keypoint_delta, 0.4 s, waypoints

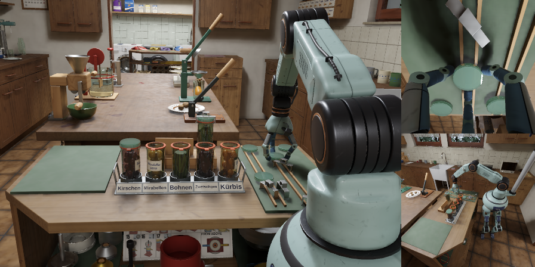R 286 436 1138, 1 100 1, -91 0 42, 58, tips 0 -38 146, 32 18 147, -32 18 147. Base. Camera 465, 1 30 95, 100 -3 0

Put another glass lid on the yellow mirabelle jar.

R500500500484500508516500492t500512497i486492495m514491495 B500500500
